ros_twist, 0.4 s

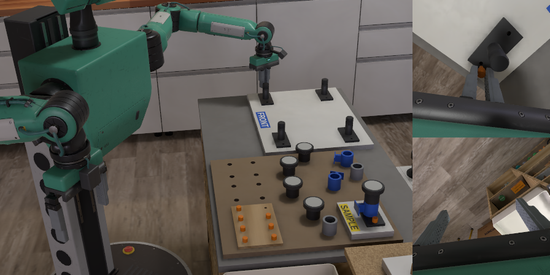R 423 -510 331, 0 0 -100, 0 100 0, 110. L 280 731 71, 0 0 -100, -48 -88 0, 13. Base. Camera 1037 -1128 942, -42 77 -48, 89 46 -5

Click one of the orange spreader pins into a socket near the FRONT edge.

right_twist: {linear: {x: 0.000, y: 0.000, z: 0.000}, angular: {x: 0.00, y: 0.00, z: 0.00}}
right_gripper: {position: 0.110}
left_twist: {linear: {x: 0.000, y: 0.000, z: -0.050}, angular: {x: 0.00, y: 0.00, z: 0.00}}
left_gripper: {position: 0.000}
cmd_vel: {linear: {x: 0.000, y: 0.000}, angular: {z: 0.000}}
